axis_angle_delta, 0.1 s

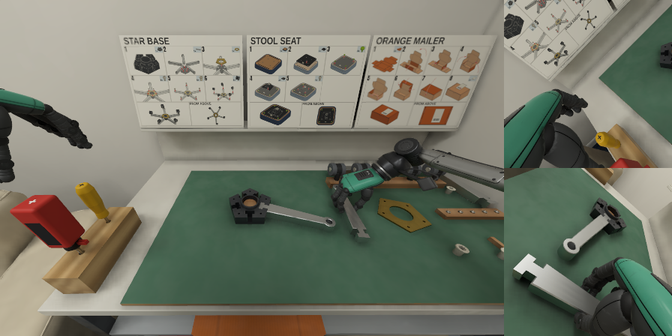R 571 -301 37, -1 0 -100, 10 99 0, 24, tips 15 26 124, 24 65 126, 7 65 125, -10 40 64, -21 40 57. L 458 363 285, 0 -1 -100, -98 20 0, 96, tips 15 12 123, 21 -106 124, 4 -106 125, -13 -107 122, -28 -104 102. Base. Head 0 20. Camera 193 0 432, 84 0 -54, 0 -100 0

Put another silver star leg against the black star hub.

right position: 0.0 0.0 1.8; rotation: 0.38 -0.78 0.50 0.1; gripper: 0.9; thumb: 0.2 2.3 -0.7; index: -0.2 -1.4 -0.4; middle: -0.1 -1.0 -0.4; ring: 0.0 0.0 -0.2; little: 0.1 0.0 -0.2
left position: 0.0 0.0 0.0
base: 0.0 0.0 0.0
